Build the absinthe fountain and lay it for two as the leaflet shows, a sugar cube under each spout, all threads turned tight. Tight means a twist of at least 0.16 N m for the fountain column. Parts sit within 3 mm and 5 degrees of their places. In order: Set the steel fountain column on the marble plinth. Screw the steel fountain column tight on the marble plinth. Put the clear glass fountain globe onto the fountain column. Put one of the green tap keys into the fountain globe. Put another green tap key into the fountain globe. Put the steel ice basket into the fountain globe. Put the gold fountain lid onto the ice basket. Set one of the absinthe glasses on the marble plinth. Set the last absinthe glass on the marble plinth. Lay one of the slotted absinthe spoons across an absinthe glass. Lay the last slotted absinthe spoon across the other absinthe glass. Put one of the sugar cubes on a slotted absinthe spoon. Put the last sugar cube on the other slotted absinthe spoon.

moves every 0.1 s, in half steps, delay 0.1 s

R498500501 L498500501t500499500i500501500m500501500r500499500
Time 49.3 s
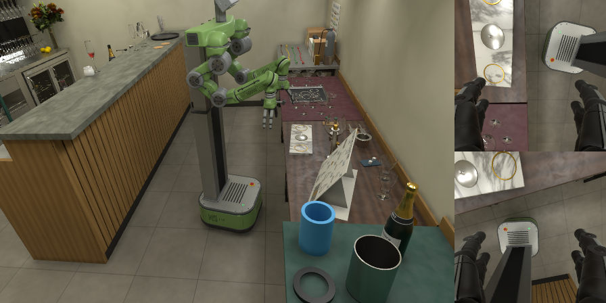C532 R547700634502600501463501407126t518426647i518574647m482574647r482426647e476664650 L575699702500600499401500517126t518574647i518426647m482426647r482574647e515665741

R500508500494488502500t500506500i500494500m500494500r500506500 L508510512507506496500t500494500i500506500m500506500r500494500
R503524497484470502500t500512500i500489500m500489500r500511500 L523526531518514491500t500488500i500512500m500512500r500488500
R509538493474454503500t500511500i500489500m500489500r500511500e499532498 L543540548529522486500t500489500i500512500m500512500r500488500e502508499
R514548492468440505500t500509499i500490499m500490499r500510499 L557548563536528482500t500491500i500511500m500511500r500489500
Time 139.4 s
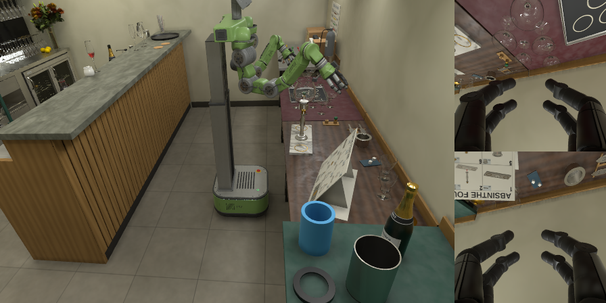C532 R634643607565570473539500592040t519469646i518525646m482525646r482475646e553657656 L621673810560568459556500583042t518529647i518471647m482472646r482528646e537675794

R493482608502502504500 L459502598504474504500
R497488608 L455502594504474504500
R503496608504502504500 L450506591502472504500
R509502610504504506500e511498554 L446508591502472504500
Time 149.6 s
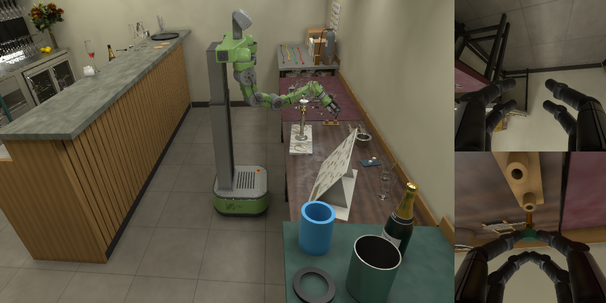C532 R677733718569567471538500592018t519481646i518516646m482504646r482493646e564702706 L540729923525571566406500535042t518529647i518471647m482472646r482528646e526714811

R498494498
hold
hold
R486476503500496500500
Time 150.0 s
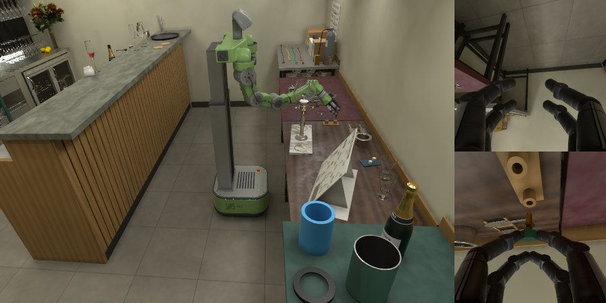C532 R677731718568567471539500592018t519481646i518516646m482504646r482493646e564701707 L540729923525571566406500535042t518529647i518471647m482472646r482528646e526714811

R470450505500494500500
R458430510500492500500
R453420512500488500500
R449414517500486500500
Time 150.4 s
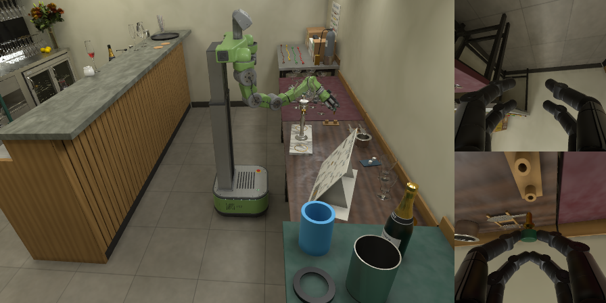C532 R672723719569567473536500593018t519481646i518516646m482504646r482493646e561701706 L540729923525571566406500535042t518529647i518471647m482472646r482528646e526714811

R447414521500486502500
R447412523500486502500
R447412527500484500500
R445414529500484500500
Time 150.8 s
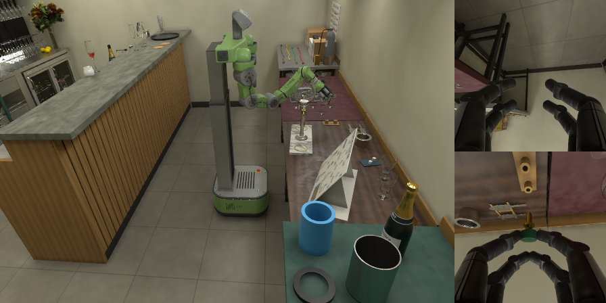C532 R662704723572567481525500597018t519481646i518516646m482504646r482493646e556699706 L540729923525571566406500535042t518529647i518471647m482472646r482528646e526714811

R444416533500482500500
R444416537500480502500
R446418539500480502500
R446418541500480500500
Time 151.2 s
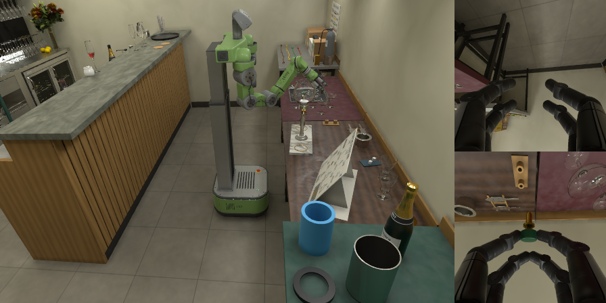C532 R650687731574567491512500599018t519481646i518516646m482504646r482493646e553695708 L540729923525571566406500535042t518529647i518471647m482472646r482528646e526714811

R444422545500480500500
R444424547500478502500
R446426551500476502500e501462526
R447428555500476500500t500511496
